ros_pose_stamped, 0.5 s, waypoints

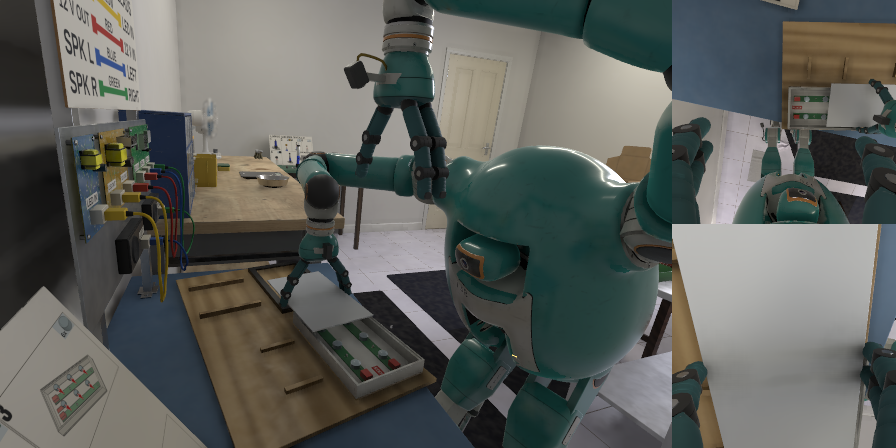R 403 -222 71, 0 -1 -100, -100 -3 0, 126, tips 0 -78 144, 12 77 145, -12 77 145. L 437 45 381, 0 0 -100, 0 -100 0, 126, tips 0 75 145, 12 -74 147, -12 -74 147. Base. Camera 732 414 445, -48 -83 -28, -87 48 7
right_pose: {position: {x: 0.4033, y: -0.2218, z: 0.0706}, orientation: {x: 0.716, y: -0.698, z: 0.002, w: 0.003}}
right_gripper: {position: 0.1261}
right_thumb: {thumb_x: 0.0000, thumb_y: -0.0783, thumb_z: 0.1436}
right_index: {index_x: 0.0115, index_y: 0.0770, index_z: 0.1449}
right_middle: {middle_x: -0.0115, middle_y: 0.0771, middle_z: 0.1446}
left_pose: {position: {x: 0.4374, y: 0.0445, z: 0.3811}, orientation: {x: -1.000, y: 0.000, z: 0.000, w: 0.000}}
left_gripper: {position: 0.1261}
left_thumb: {thumb_x: 0.0000, thumb_y: 0.0751, thumb_z: 0.1454}
left_index: {index_x: 0.0115, index_y: -0.0740, index_z: 0.1466}
left_middle: {middle_x: -0.0115, middle_y: -0.0740, middle_z: 0.1466}
base: {forward: 0.0000, left: 0.0000, turn_left: 0.000}

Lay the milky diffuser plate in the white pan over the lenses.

right_pose: {position: {x: 0.3842, y: -0.2025, z: 0.0705}, orientation: {x: 0.716, y: -0.698, z: -0.001, w: 0.004}}
right_gripper: {position: 0.1237}
right_thumb: {thumb_x: 0.0000, thumb_y: -0.0721, thumb_z: 0.1461}
right_index: {index_x: 0.0115, index_y: 0.0716, index_z: 0.1470}
right_middle: {middle_x: -0.0115, middle_y: 0.0716, middle_z: 0.1469}
left_pose: {position: {x: 0.4374, y: 0.0445, z: 0.3812}, orientation: {x: -1.000, y: 0.000, z: 0.000, w: 0.000}}
